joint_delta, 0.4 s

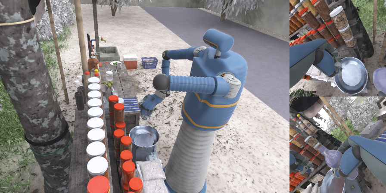R joints 63 54 41 109 -75 64 42, 494 -194 495, 33 91 -26, 94 -34 0, 78, tips 26 20 198, 36 123 199, 7 124 199, -22 123 194. L joints 96 4 57 115 61 91 -27, 513 9 559, 1 -1 -100, -81 -58 0, 24, tips 26 -49 197, 42 -95 199, 11 -102 199, -19 -69 90. Torso joints 671. Camera 682 1306 1624, -9 -83 -55, -100 6 7

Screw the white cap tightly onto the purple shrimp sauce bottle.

R480438526512568522435485t507532495i501484498m500492498r501495499 L553455585446708588611485t504470490i497515495m500513495r500500500 T503
